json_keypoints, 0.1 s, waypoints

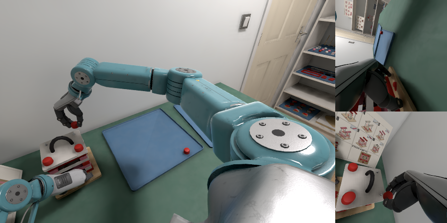R 633 -276 173, -1 0 -100, 92 39 -1, 18, tips 15 31 124, 24 64 125, 7 64 125. L 540 -167 23, 46 -22 -86, 40 92 -2, 46, tips 10 -5 123, 13 -89 125, 6 -43 73. Base. Head -59 37. Camera 118 -74 560, 41 -68 -60, -86 -52 0
{"right": {"points": [633.6, -276.2, 293.0, 615.0, -283.7, 173.2, 650.2, -268.6, 172.9], "thumb": [14.7, 30.5, 123.7], "index": [24.2, 63.7, 124.8], "middle": [6.6, 63.9, 125.0]}, "left": {"points": [484.5, -140.8, 126.3, 553.2, -136.8, 22.6, 526.7, -197.4, 23.8], "thumb": [10.1, -4.9, 123.5], "index": [12.7, -88.8, 125.4], "middle": [6.4, -43.3, 72.9]}, "base": [0.0, 0.0, 0.000], "head": [-1.028, 0.649]}

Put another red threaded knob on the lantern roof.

{"right": {"points": [668.1, -207.9, 314.7, 660.7, -217.2, 194.7, 674.6, -197.9, 194.7], "thumb": [15.1, 40.3, 120.9], "index": [23.6, 59.3, 124.3], "middle": [6.4, 59.0, 123.2]}, "left": {"points": [484.3, -139.8, 118.1, 551.9, -134.4, 13.8, 525.7, -194.5, 14.3], "thumb": [15.5, -6.1, 124.2], "index": [15.4, -87.5, 125.6], "middle": [6.4, -43.4, 72.4]}, "base": [0.1, 0.1, 0.000], "head": [-1.025, 0.649]}
